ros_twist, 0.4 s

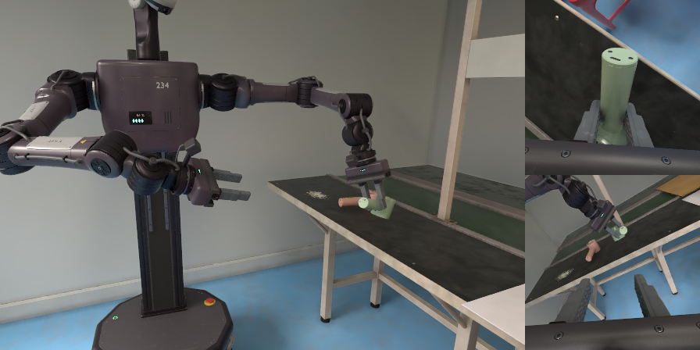R 495 180 181, -18 95 -25, 91 7 -41, 53. L 453 581 84, 27 20 -94, -80 -50 -34, 28. Camera 1248 -7 406, -92 29 -25, 30 95 1

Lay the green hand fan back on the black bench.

right_twist: {linear: {x: 0.000, y: 0.000, z: 0.000}, angular: {x: 0.00, y: 0.00, z: 0.00}}
right_gripper: {position: 0.053}
left_twist: {linear: {x: 0.001, y: 0.158, z: -0.072}, angular: {x: 0.60, y: 0.08, z: -0.13}}
left_gripper: {position: 0.000}
